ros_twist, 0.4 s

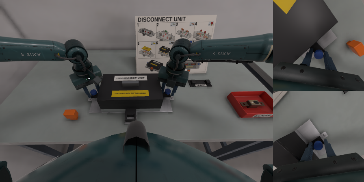R 446 -146 47, -1 -1 -100, -35 -94 1, 36. L 442 198 46, -1 1 -100, -57 82 1, 36. Base. Head 0 50. Camera 106 0 458, 64 0 -77, 0 -100 0

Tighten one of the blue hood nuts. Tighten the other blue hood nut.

right_twist: {linear: {x: 0.000, y: 0.001, z: 0.001}, angular: {x: 0.03, y: 0.00, z: 2.12}}
right_gripper: {position: 0.036}
left_twist: {linear: {x: -0.001, y: 0.001, z: 0.000}, angular: {x: 0.03, y: -0.01, z: 2.12}}
left_gripper: {position: 0.036}
cmd_vel: {linear: {x: 0.000, y: 0.000}, angular: {z: 0.000}}
head: {pan: 0.00, tilt: 0.00}
